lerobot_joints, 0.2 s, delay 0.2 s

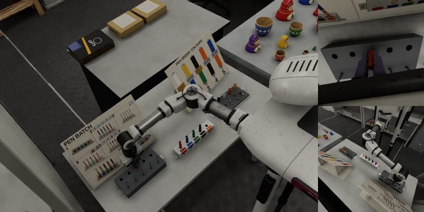R joints 0 92 -100 84 -87 81 -102, 677 383 68, 0 0 -100, 9 -100 0, 13. Torso joints 659. Base. Camera -41 640 1362, 54 -35 -77, -66 -74 -13
{"j1.pos": 0.0, "j2.pos": 92.3, "j3.pos": -99.6, "j4.pos": 83.7, "j5.pos": -86.8, "j6.pos": 80.9, "j7.pos": -101.6, "grip.pos": 12, "t1.pos": 659.1, "forward.pos": 0.0, "left.pos": 0.0, "turn_left.pos": 0.0}

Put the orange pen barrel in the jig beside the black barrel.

{"j1.pos": 0.3, "j2.pos": 93.8, "j3.pos": -98.4, "j4.pos": 84.1, "j5.pos": -85.5, "j6.pos": 82.3, "j7.pos": -101.6, "grip.pos": 0, "t1.pos": 659.1, "forward.pos": 0.0, "left.pos": 0.0, "turn_left.pos": 0.0}
